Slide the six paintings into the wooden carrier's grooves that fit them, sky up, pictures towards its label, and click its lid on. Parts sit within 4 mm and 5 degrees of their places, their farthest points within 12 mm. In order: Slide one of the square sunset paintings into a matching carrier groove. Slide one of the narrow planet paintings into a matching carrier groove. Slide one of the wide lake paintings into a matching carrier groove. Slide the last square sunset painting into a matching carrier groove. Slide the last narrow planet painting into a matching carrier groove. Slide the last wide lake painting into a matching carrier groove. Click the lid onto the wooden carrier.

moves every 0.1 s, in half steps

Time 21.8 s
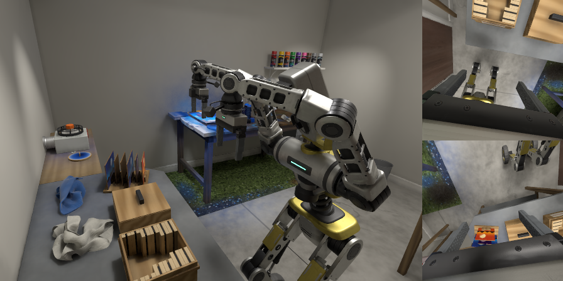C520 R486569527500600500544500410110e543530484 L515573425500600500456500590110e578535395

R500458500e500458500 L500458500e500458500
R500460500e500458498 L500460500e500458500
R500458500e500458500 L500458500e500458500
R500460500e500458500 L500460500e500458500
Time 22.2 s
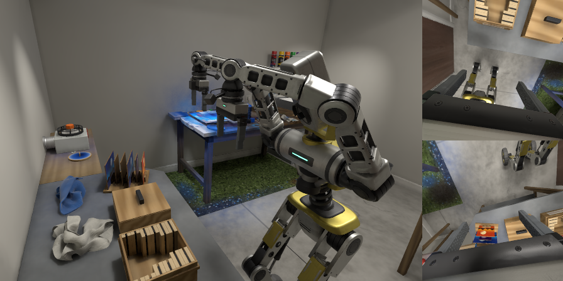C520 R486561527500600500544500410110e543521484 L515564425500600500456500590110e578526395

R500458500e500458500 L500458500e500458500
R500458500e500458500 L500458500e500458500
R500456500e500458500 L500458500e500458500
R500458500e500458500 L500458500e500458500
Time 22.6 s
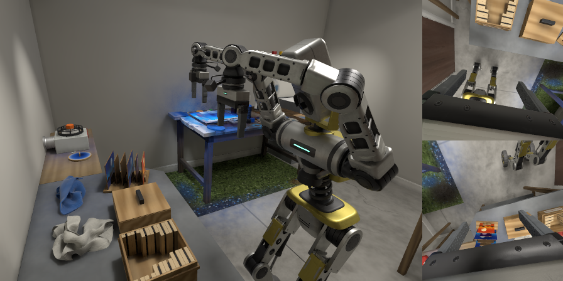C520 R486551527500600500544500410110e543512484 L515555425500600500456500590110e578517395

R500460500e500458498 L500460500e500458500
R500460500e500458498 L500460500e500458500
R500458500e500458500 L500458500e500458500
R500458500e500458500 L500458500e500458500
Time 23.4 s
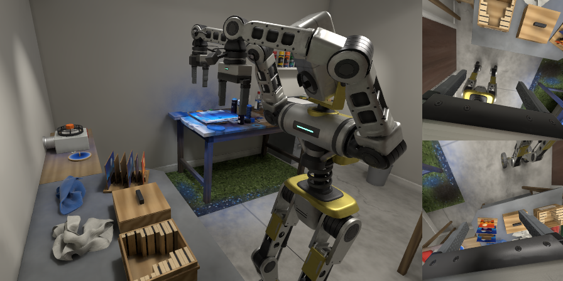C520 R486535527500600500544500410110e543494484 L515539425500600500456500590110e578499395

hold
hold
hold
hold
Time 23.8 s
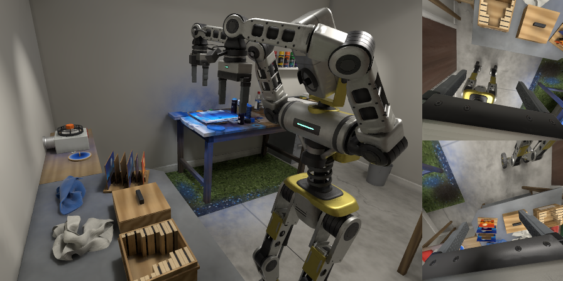C520 R486534527500600500544500410110e542493484 L515538425500600500456500590110e578498394

L500498500
hold
B500500494
B500500482
B500500469
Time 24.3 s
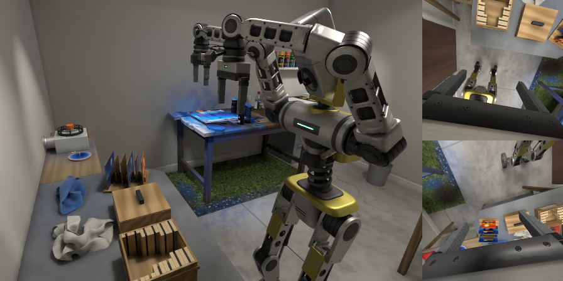C520 R487534529500600500542500409110e543493485 L514538427500600500458500591110e577498395

R500500504 B500500457
L500500502 B500500447
R502500502 L500500502 B500500438
B500500431
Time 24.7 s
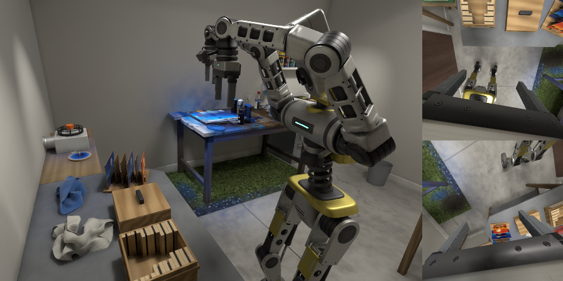C520 R501534550500600500525500403110e547493495 L509538444500600500475500597110e567498401

B500500426
L500500502 B500500422
B500500421
B500500423
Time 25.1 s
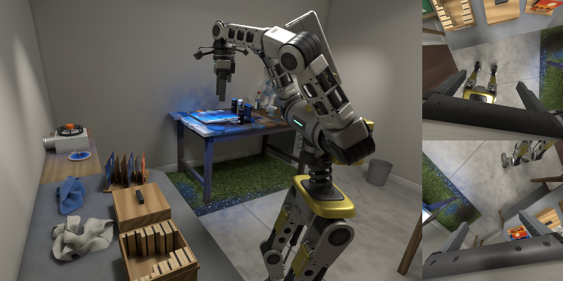C520 R524534572500600500503500400110e556493508 L508538468500600500498500600110e554498412

B500500427
B500500433
B500500440
B500500450
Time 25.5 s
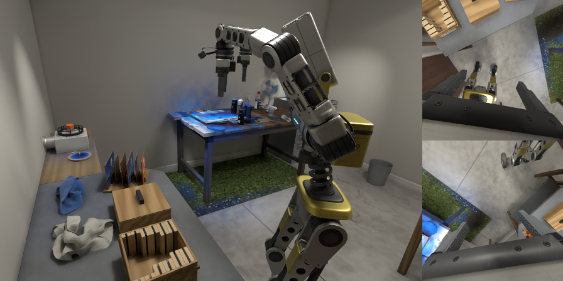C520 R545534585500600500485500401110e567493517 L510538485500600500515500599110e546498424

L500498498 B500500461
B500500473
B500500485
R496498498 L498500498 B504500495
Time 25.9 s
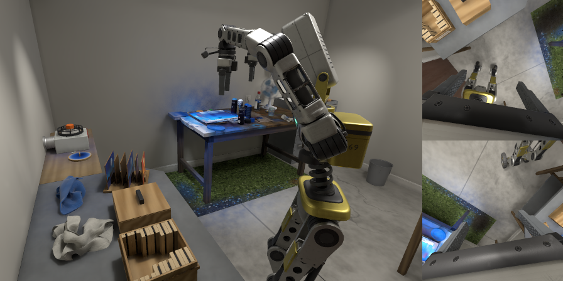C520 R556534590500600500477500403110e572493521 L513538494500600500524500597110e542498430

B515500500
B530500501
B545500500
B554500500
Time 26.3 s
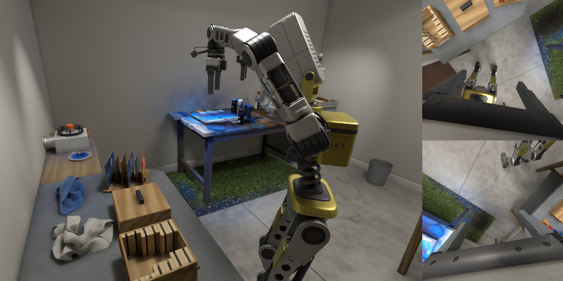C520 R542534593500600500477500403110e561493523 L499538497500600500524500597110e532498432

B557500500
B554500500
B546500499
R504500500 B533500500
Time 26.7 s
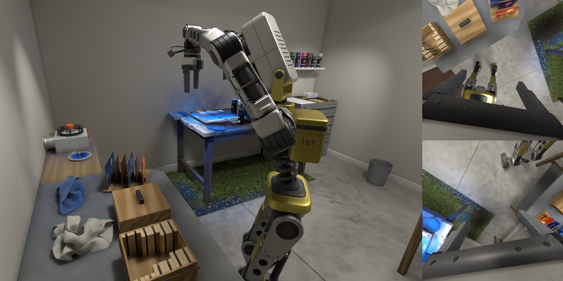C520 R522534598500600500477500403110e539493529 L479538502500600500524500597110e509498437

B517500500
B505500503
B500500510
B500500521
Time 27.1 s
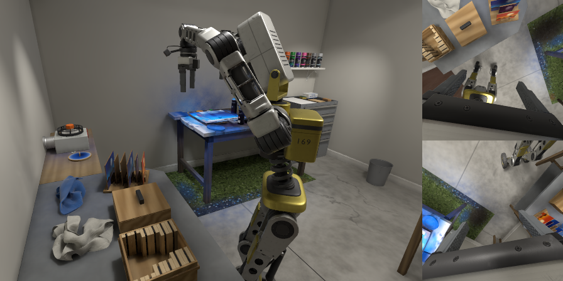C520 R516534598500600500479500402110e533493529 L475538501500600500522500598110e505498438

R494500500 L496502498 B502500532
B504500542
R498500498 B506500551
B507500559
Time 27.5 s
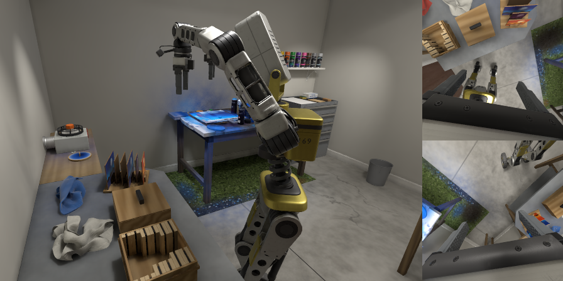C520 R501534591500600500489500401110e525493525 L471538490500600500511500599110e508498430

R498500498 L500500498 B507500566
B507501572
B507501577
L500498498 B508501580
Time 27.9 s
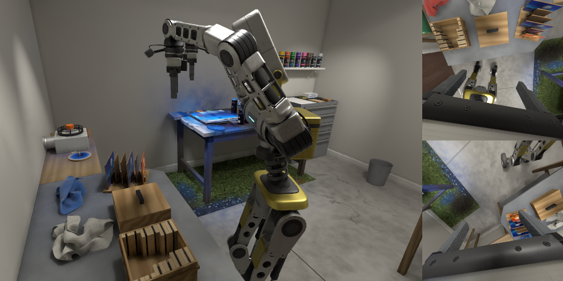C520 R474534574500600500510500401110e512493514 L466538469500600500490500599110e515498418

B508500581
R498500500 B508500581
B507501580
B507501578
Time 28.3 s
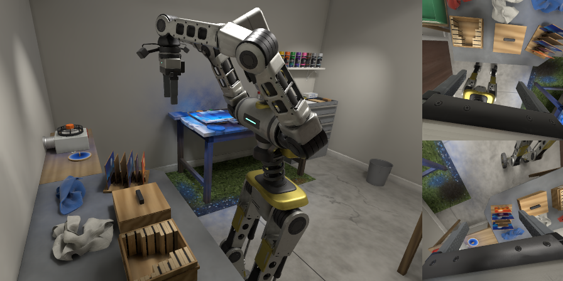C520 R448534548500600500534500406110e500493499 L466538444500600500466500594110e526498406

B507501574
B507500569
B506500562
R502500502 B505500553
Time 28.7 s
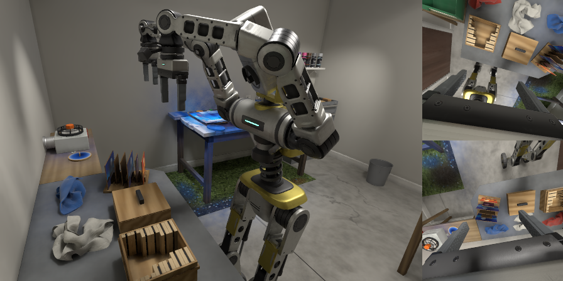C520 R431534518500600500554500416110e493493484 L472538421500600500446500584110e537498399

L500500502 B504500544
B503500535
R500500502 B502500526
B502500515
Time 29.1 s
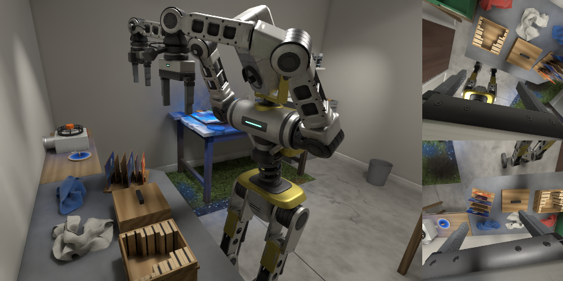C520 R426534505500600500562500422110e490493476 L476538412500600500438500579110e544498396

R500500504 L500500502
hold
hold
hold
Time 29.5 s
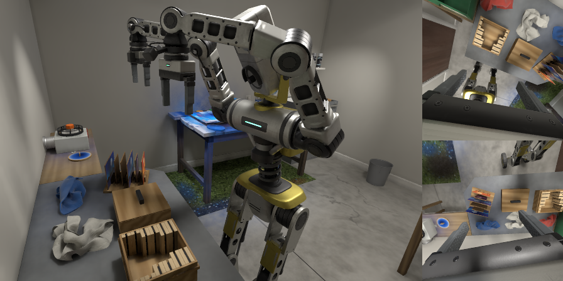C520 R426534505500600500562500422110e490493475 L475538412500600500438500578110e544498396

hold
hold
hold
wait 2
R502506502502502498500
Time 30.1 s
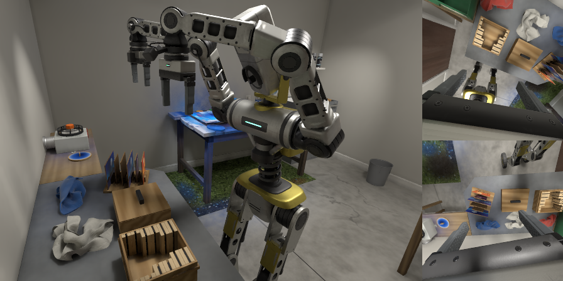C520 R426534505500600500562500422110e490493475 L476538412500600500438500578110e544498396

R502512506506502494500
R503518510509504490500
R505524514513506487500
R507530518515508483500e478514493
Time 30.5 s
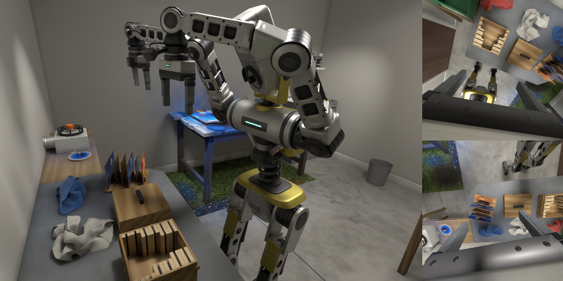C520 R427538508508599508559501419110e487495474 L476538412500600500438500578110e544498396

R509534523519508479500e474516493
R513536527523510477500e471520488
R514538531527510473500e467526484
R518540535530512472500e463532484
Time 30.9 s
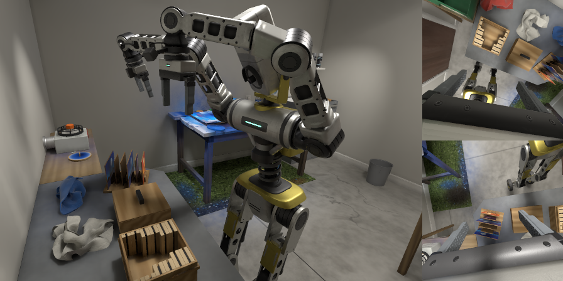C520 R430546514527593523554506416110e481499471 L476538412500600500438500578110e544498396

R520538539534512468500e459538482
R524536543538512466500e457544480
R526532545542512464500e457548480
R527526548548512463500e457554482
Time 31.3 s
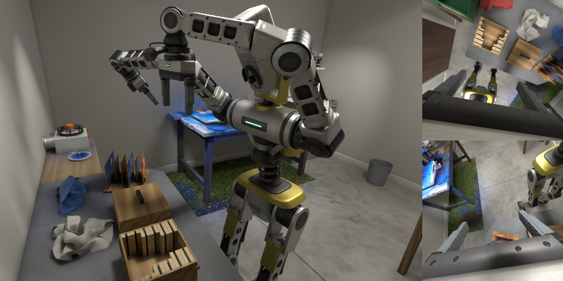C520 R435554523552573544549517414110e472508467 L476538412500600500438500578110e544498396

R527520548550512461500e455562482
R525512547554510459500e455568484
R522504545558508457500e455574486
R518498541561506455500e457580488
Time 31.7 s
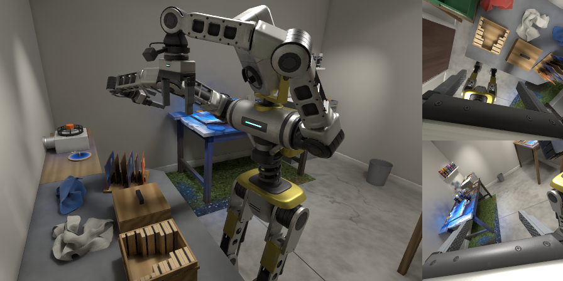C520 R439556532570538560550534420110e463522464 L476538412500600500438500578110e544498396

R514492539561504453500e458586492
R508484536561502449500e462592496
R502480532559502445500e466596502
R496476530555506441500e467602512
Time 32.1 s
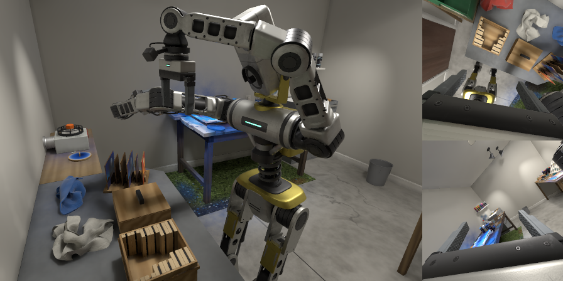C520 R441552540575474561566544439110e455541463 L476538412500600500438500578110e544498396

R494470528548512436500e471606520
R492464528540524434500e476604531
R495458524536538432500e480604543
R493454518532552434500e483606557
